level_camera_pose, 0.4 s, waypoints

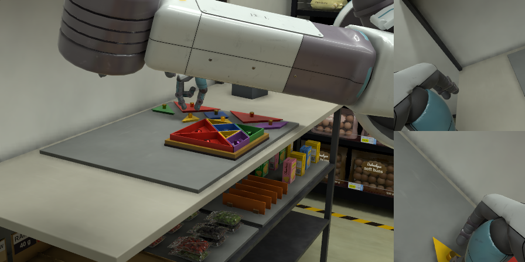R -13 481 1860, 0 100 0, -98 0 19, 12, tips 21 36 153, 23 81 155, 9 55 92. L -125 224 1170, 0 100 0, 99 0 -17, 119, tips 22 14 152, 30 -130 154, 6 -130 154. Camera 549, 1 30 96, 100 -2 0
R497620715500600500402500519012t500500500i500500500m500500500 L469556542500600500599500483119t500500500i500500500m500500500

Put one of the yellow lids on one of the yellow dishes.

R497621715499600501402499519012m500500499
